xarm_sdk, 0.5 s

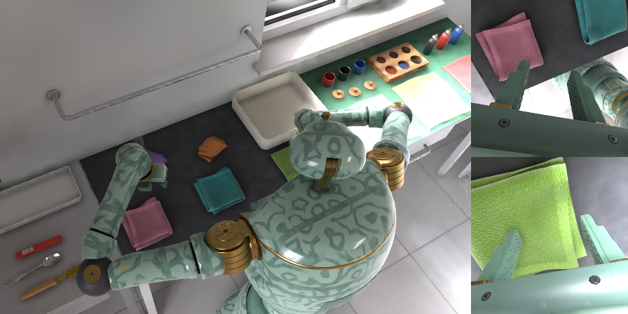R 394 -287 46, 0 -14 -99, -1 -99 14, 70. L 390 302 279, 14 -26 -95, -54 -83 14, 45. Base. Camera -288 493 1451, 46 -32 -83, -49 -87 6
right.set_servo_cartesian([393.8, -287.3, 46.1, 172.1, 0.0, -0.6])
right.set_gripper_position(541)
left.set_servo_cartesian([389.5, 302.4, 278.7, 171.4, -15.1, -30.8])
left.set_gripper_position(347)
base.move(0.0, 0.0, 0.0)

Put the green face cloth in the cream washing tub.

right.set_servo_cartesian([388.5, -249.0, 61.0, 171.1, 0.1, -0.6])
right.set_gripper_position(510)
left.set_servo_cartesian([389.5, 302.5, 278.7, 171.4, -15.1, -30.8])
base.move(0.0, -0.2, 0.0)
